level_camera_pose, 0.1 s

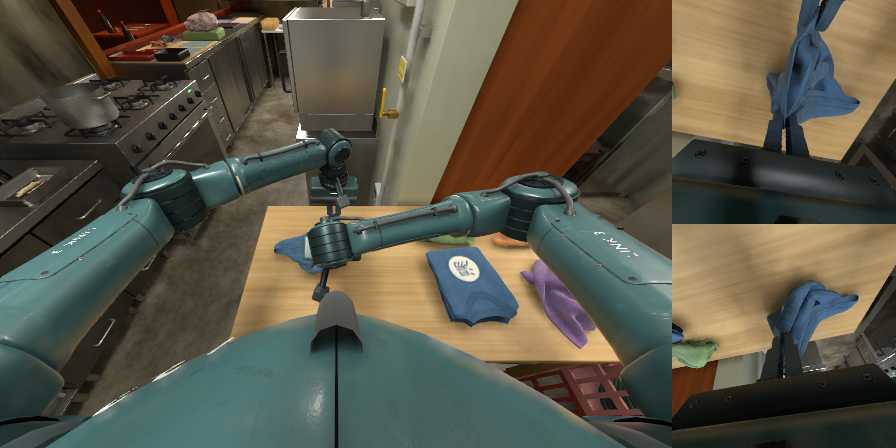R -7 450 308, 0 85 53, -100 0 1, 4. L -5 451 422, 0 100 1, -100 0 0, 7. Base. Head 0 49. Camera 1416, 0 75 66, 100 0 0
R498613327500585553400500501004 L499613356500600501400500500007 B500500500 E500500

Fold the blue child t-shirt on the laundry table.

R498613327500585553400500501001 L499613356500600500400500500005 B499471501
